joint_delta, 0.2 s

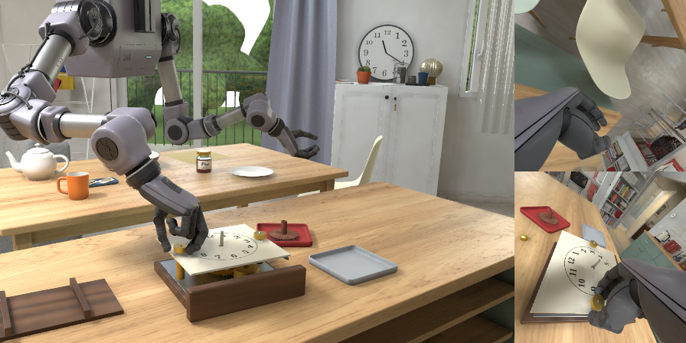R joints 6 54 85 68 -60 -27, 485 -561 943, -1 -1 -100, 94 33 -2, 27, tips 15 25 125, 22 68 125, 5 68 125, -11 40 65, -27 38 59. L joints 4 4 111 154 69 34, 557 308 998, 84 55 4, -3 -2 100, 17, tips 15 -31 124, 22 -62 125, 5 -63 125, -12 -63 121, -32 -64 109. Torso joints 537. Base. Camera 891 -1374 1301, -29 93 -23, 95 31 2

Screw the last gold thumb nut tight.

R631467355599330169500t500500500i500500500m500500500r500500501l500500500 L500500500500500500499t500500500i500500500m500499500r500500500l500501499 B500500500
